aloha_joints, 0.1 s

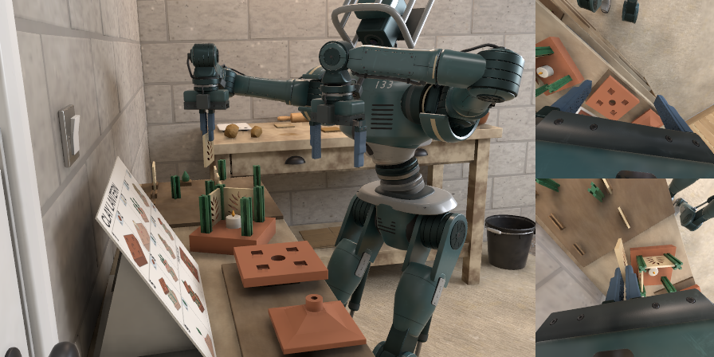R joints 101 53 -81 101 100 -107 8, 450 -258 249, 1 -1 -100, -67 74 -1, 6. L joints 112 43 -92 110 -71 96 -113, 404 159 246, 0 0 -100, 0 100 0, 110. Torso joints 392. Base. Camera 1225 907 479, -62 -74 -24, -76 65 -3
[1.950, 0.755, -1.613, 1.919, -1.236, 1.681, -1.965, 1.00, 1.763, 0.919, -1.406, 1.759, 1.738, -1.861, 0.141, 0.05, 0.392, 0.000, 0.000, 0.000]

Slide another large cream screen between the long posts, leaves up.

[1.950, 0.755, -1.612, 1.919, -1.236, 1.681, -1.965, 1.00, 1.757, 0.785, -1.395, 1.750, 1.755, -1.844, 0.315, 0.05, 0.392, 0.000, 0.000, 0.000]
